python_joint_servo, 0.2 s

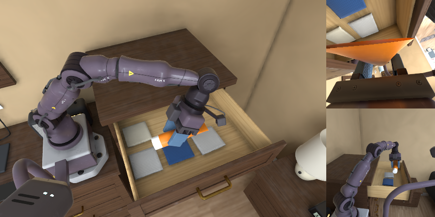R joints 38 39 14 62 -27 107 -18, 345 -268 1216, -52 -8 -85, -11 -98 16, 40. Camera 230 -543 1668, 21 63 -75, 93 -36 -4
arm.servo_j([0.658, 0.674, 0.248, 1.076, -0.469, 1.866, -0.308])
arm.gripper.move(0.040)

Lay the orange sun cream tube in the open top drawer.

arm.servo_j([0.669, 0.751, 0.220, 1.132, -0.526, 1.854, -0.373])
arm.gripper.move(0.037)
